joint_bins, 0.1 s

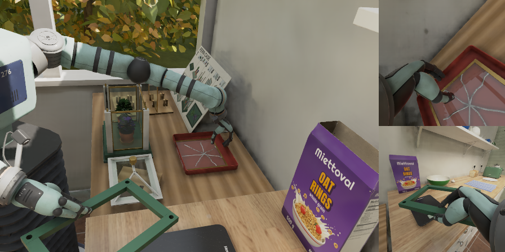R joints 29 40 0 134 63 -100 108, 501 -207 277, 42 59 -69, 88 -44 16, 3, tips 10 25 104, 13 52 105, 5 30 62. L joints 69 47 -60 32 91 -71 54, 646 435 48, -22 -18 -96, -80 -52 28, 41, tips 13 -12 104, 18 -65 105, 4 -67 105. Torso joints 254. Base. Camera 771 -520 712, -22 82 -53, 95 31 9

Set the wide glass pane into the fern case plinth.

128 128 128 128 128 128 128 0 128 128 128 128 128 128 128 128 128 129 138 129 146 130 117 140 131 128 128 128 128 128 128 128 128 128 128 128 128 128
